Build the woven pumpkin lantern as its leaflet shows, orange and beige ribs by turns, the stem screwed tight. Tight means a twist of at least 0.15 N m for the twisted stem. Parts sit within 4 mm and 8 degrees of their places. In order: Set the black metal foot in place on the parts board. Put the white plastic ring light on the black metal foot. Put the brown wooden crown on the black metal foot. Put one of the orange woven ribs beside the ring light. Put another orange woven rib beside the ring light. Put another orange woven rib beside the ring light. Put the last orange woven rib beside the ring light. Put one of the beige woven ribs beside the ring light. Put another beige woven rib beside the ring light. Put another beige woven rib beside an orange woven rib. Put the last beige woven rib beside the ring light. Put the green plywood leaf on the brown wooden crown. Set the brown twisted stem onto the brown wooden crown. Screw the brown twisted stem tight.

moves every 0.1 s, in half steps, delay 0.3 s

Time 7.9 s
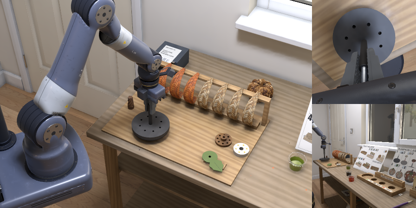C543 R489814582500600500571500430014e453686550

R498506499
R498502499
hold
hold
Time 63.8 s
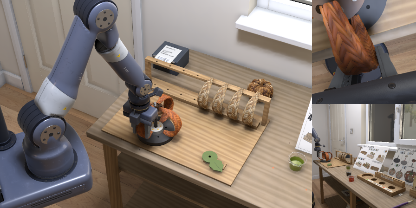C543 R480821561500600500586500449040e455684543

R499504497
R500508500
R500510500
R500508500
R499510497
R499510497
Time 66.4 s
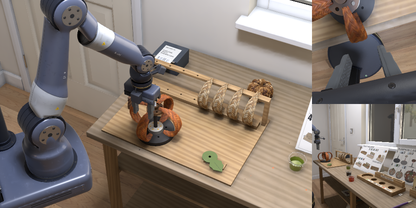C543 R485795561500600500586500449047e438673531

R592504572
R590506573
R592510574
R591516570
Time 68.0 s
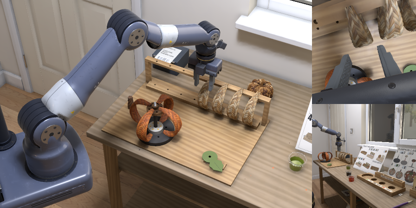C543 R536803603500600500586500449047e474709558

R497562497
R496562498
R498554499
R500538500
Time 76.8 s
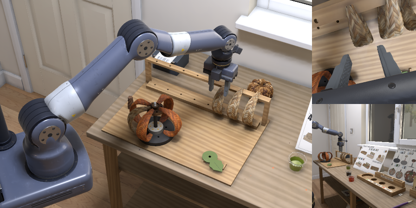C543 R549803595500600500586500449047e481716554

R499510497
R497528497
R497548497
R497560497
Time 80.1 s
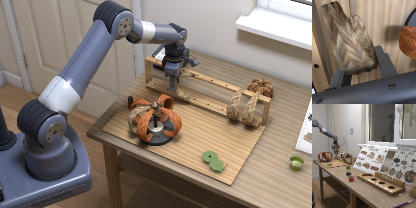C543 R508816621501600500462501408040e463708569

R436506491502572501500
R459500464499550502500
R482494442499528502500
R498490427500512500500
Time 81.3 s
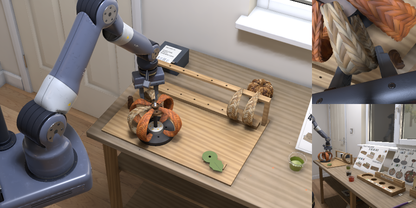C543 R486821605500600501403500475040e453695564

R501500498
hold
R501504498
R501506498
R499508497
R499508497501498498500
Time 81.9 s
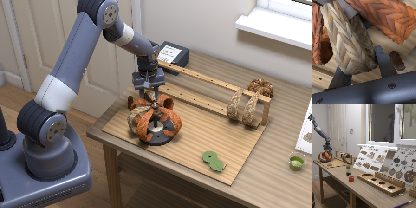C543 R486821605500600500403500475040e454696564

R499510497
R499510497500500500500
hold
hold
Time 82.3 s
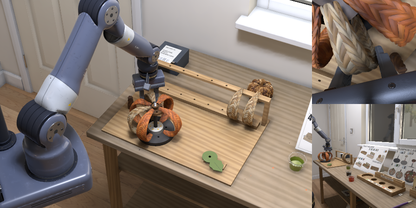C543 R487823605501600501403501475040e454697565

hold
R501500498500500500510
R501500498500500500507
hold
R498498499
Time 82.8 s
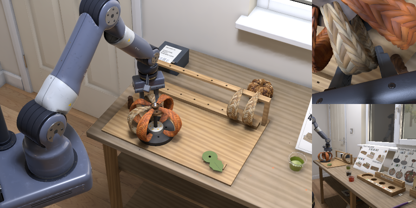C543 R487825605501600500403501475040e455698566

R497486503
R495466511
R493450530500498500500
R491442555500496500500
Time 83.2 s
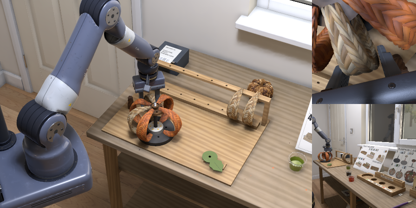C543 R487825605501600500403501475047e455698566

R497444560500488500500
R516452547500472500500
R546462519500452500500
R575472485498430499500
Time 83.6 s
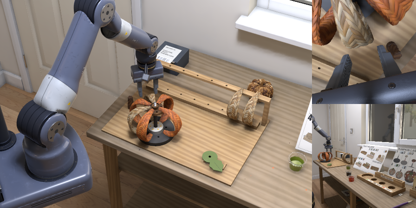C543 R485815612501600500404501473047e450695566

R598478463498414499500
R608482450499406497500
R612482445497404497500
R614482442498402495500
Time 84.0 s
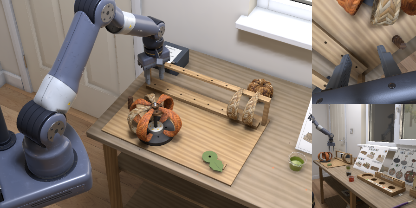C543 R494807617501600500419501441047e453695565

R613484444500402496500
R613482444500402496500
R614482442500400496500
R611482445502402496500
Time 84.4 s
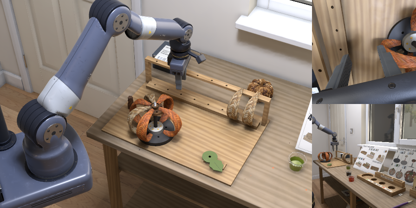C543 R519803606504600500478501402047e464699559

R604488448502408496500
R596498453502416496500
R571512464502436496500
R540524479501462498500
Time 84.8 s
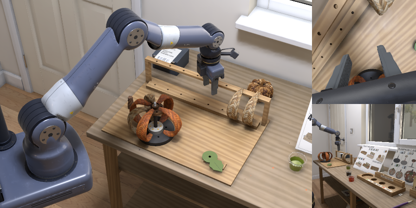C543 R545799594505600504551501414047e476706552

R518522489499482497500
hold
hold
R498498499500500500500
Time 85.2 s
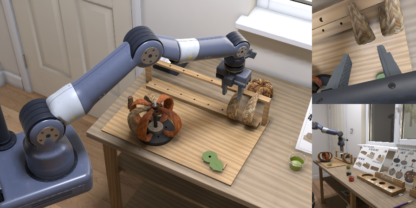C543 R561802587504600507585501448047e486719548

hold
hold
R499518497
R499542497
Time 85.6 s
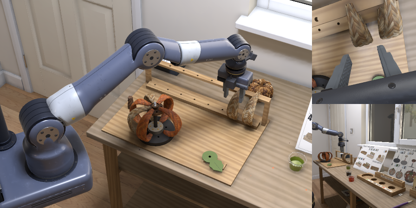C543 R562803587504600507586500450047e486719548

R498558499
R499564502
R501560503
R501554503
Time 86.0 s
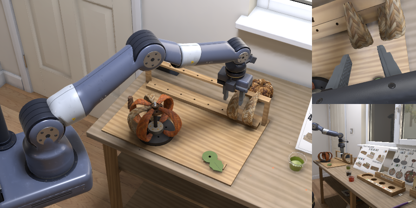C543 R562808586504600507586500450047e487722548

R499540502
R500522500
R500510500
hold
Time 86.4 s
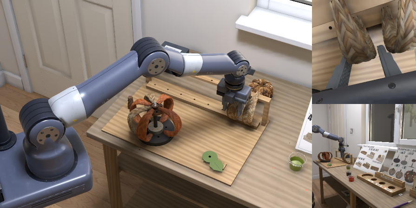C543 R562821587504600506586500450047e490729550

hold
R499498497500500500483
hold
hold
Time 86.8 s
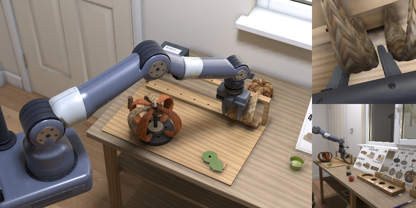C543 R562825588504600507586500450047e490732550

hold
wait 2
R499480497
R496466494
R485468480503498499500
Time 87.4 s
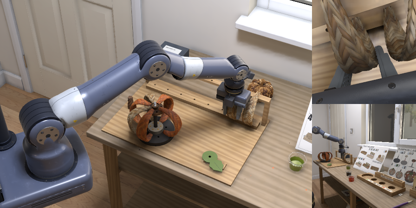C543 R562825588504600506586500450040e490732550

R470482460502494501500
R447488439500488500500
R426490425500480500500
R414490419499472502500
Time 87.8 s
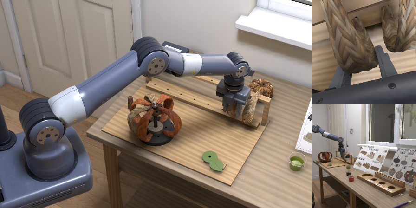C543 R561820586504600507587500450040e489726549

R408494417497466501500
R406494416497464501500
R402494416499464502500
R403494419499462502500
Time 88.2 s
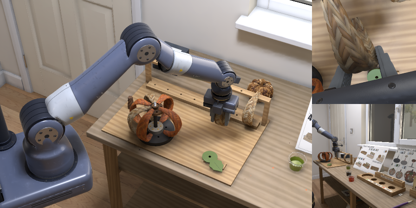C543 R547818570503600508593500463040e482708541

R401492422499460502500
R402492430499458502500
R407494445498460499500
R419498475498468499500
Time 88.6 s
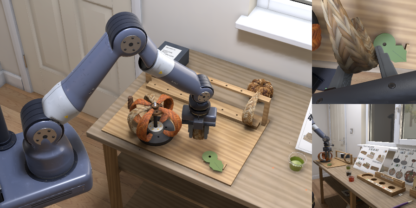C543 R527817552501600508600499490040e474694532

R436502511499476502500
R457504542499486502500
R472504562
R480506568
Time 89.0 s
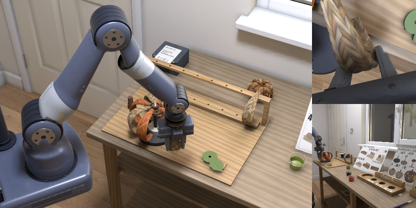C543 R507816541500600507598499519040e465685526

R483510562
R488514541
R495518522
R499512508
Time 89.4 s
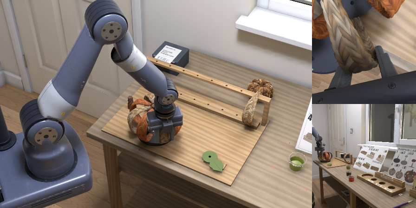C543 R500818553499600506597499525040e462685533

hold
hold
R499502497
R501504498500498500500
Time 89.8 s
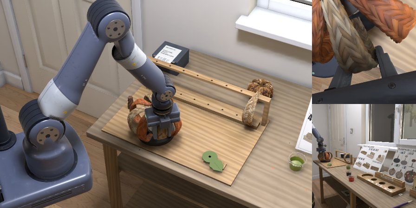C543 R498821559499600507597500525040e464688538

R500506500
R498506499
R498508499
R499510497
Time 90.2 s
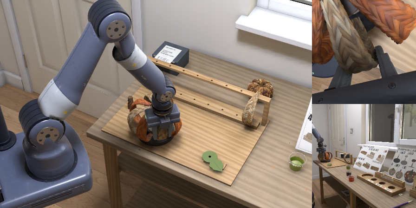C543 R498822559499600507597500526040e464688538

R501510498
R498510499
R498506499
hold
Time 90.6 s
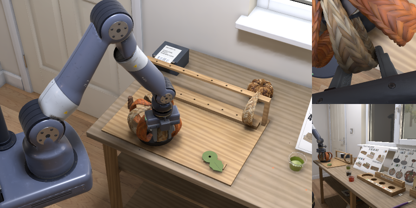C543 R498824559499600507597500526040e465689539

hold
R500500500500500500510
R500500500500500500507
hold
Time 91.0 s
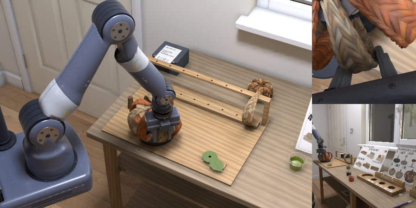C543 R498825559499600507597500526040e466690539

R499498497
R500488491
R503470484
R509466467
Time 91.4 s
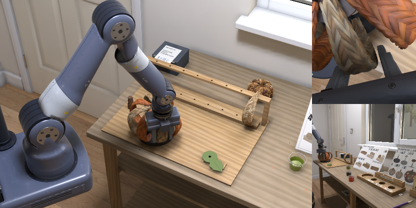C543 R498825559499600507597500526047e466690539

R515474443
R531484437502506501500
R548488452503512499500
R569486478503518499500
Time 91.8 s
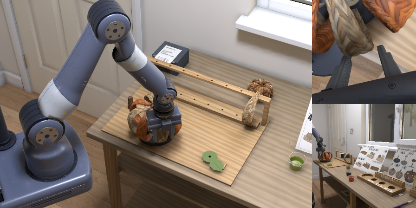C543 R500820554499600507597500526047e464687536

R591482513504526500500
R604478536506532501500
R611476550506536501500
R611476557506536501500
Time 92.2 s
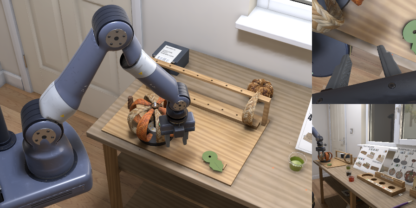C543 R513816546500600509599499515047e467687528

R612476557507536499500
R609476556508534497500
R609474556506534496500
R609474556506534496500
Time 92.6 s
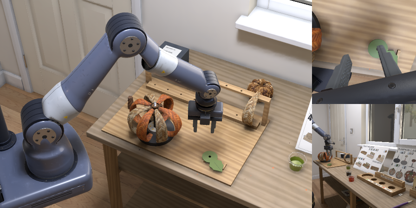C543 R537811558502599514599500488047e475695531

R608476553506534496500
R590480543506530496500
R565484531506522496500
R537488519503512497500
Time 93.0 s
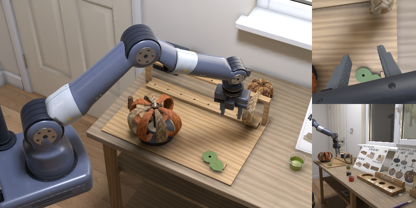C543 R561806571507598517593500462047e484708536

R515494507
R502498501
R498498499501500498500
hold
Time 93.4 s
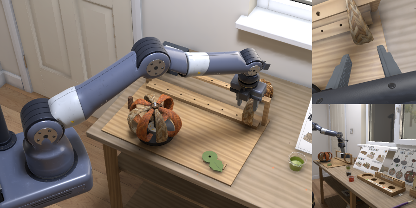C543 R573803577510598518586500450047e490721540

hold
R502520501
R503542503
R504556506
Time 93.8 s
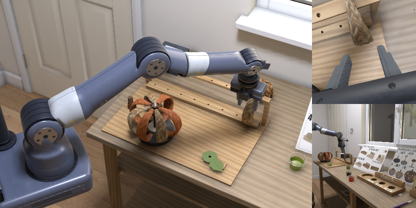C543 R573803577511598519586500450047e490721540

R505560509
R505560509
R505552509
R504538506
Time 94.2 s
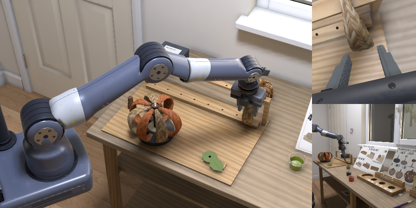C543 R574813578511598519586500450047e492726541

R500524504
R499510502
hold
hold
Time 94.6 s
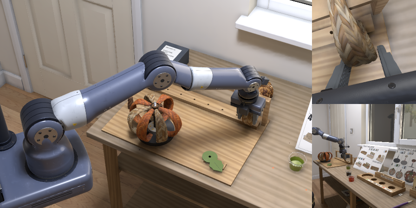C543 R575823580511598519586500450047e494735542

R499498497500500500483
hold
hold
hold
hold
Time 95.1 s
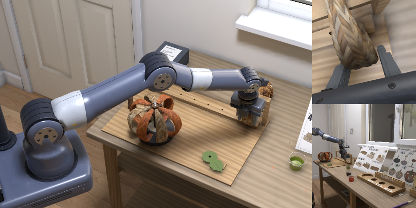C543 R575824580511598519586500450042e495736543

hold
R499482497
R495468496
R485468484500496500500
R470480473500486500500
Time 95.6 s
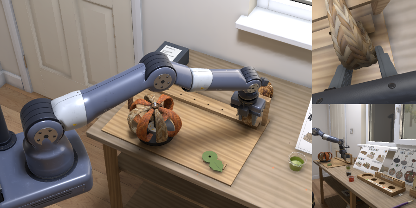C543 R575824580511598518586500450040e495736543

R454488479500464500500
R439492494500440500500
R427494511500418500500
R420496521500402500500
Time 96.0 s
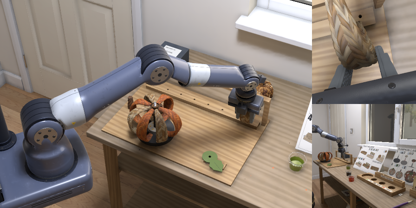C543 R571819577510598519590500457040e493728541

R419496525499396502500
R421496524499398502500
R421496524500396500500
R420496521500396500500
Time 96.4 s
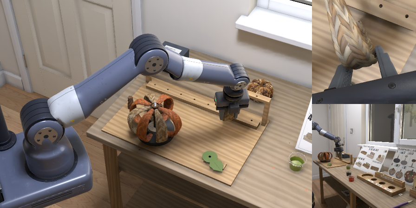C543 R555818579496598521598499521040e489719541

R420496521500396500500
R423496520500396500500
R426496517500404500500
R430498514500412500500
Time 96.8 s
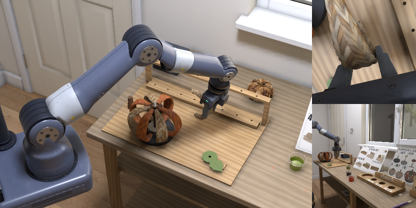C543 R538818584483598511553500584040e484715546

R435500508500434500500
R444504499500462500500
R459512494500482500500
R478518495
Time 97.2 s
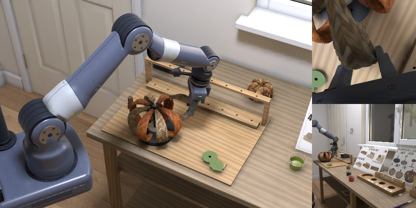C543 R522818588480598497487500599040e477710553

hold
hold
R499498497
hold
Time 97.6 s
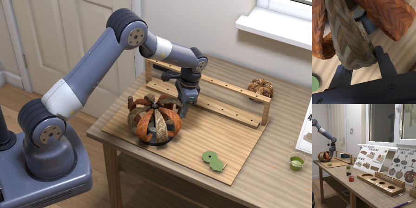C543 R515821587481598495475500597040e474707555

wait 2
R498500499
R498502499
R498504499
R498506499
R498508499
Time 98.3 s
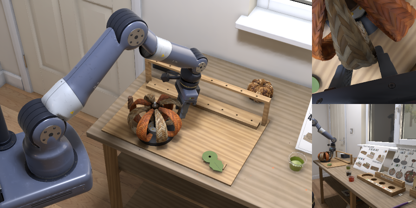C543 R515821587481598495475500597040e474707555

R499508497
R499510497
R499510497
hold
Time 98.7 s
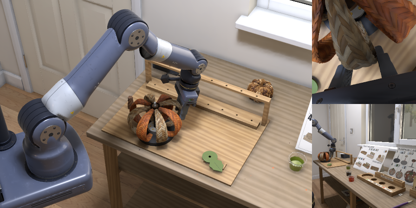C543 R514823587480598495475500597040e474708556

R498500499
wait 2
R499500497502500501510
R499500497502500501507
hold
